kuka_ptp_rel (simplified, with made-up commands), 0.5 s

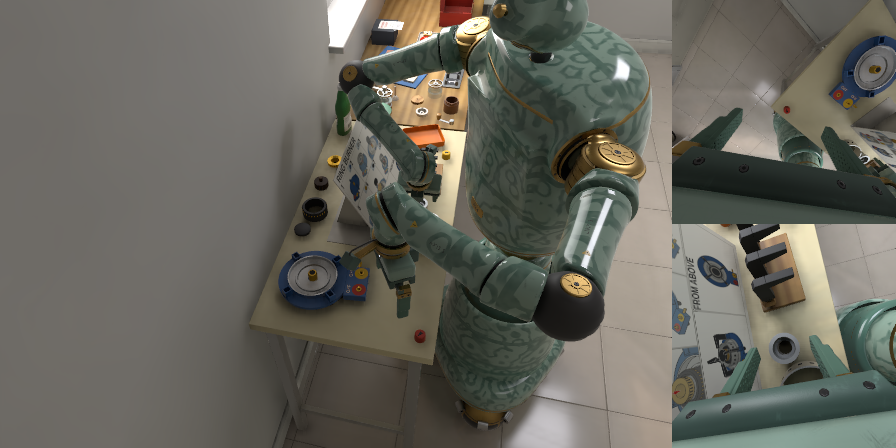R joints 80 28 -121 128 -144 107 13, 219 -190 68, -22 -38 -90, -87 49 1, 69. L joints 106 51 -95 114 130 -109 97, 448 226 288, 0 0 -100, 0 -100 0, 110. Torso joints 308. Base. Camera 643 772 1102, -12 -67 -74, -96 26 -7

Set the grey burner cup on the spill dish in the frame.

R: PTP_REL {A1 -4.73, A2 -0.31, A3 -0.89, A4 -5.55, A5 -3.24, A6 -2.42, A7 -1.50}
L: PTP_REL {A1 -0.20, A2 0.00, A3 -0.01, A4 -0.01, A5 -0.20, A6 0.12, A7 -0.07}
SET_torso({t1 1.1})
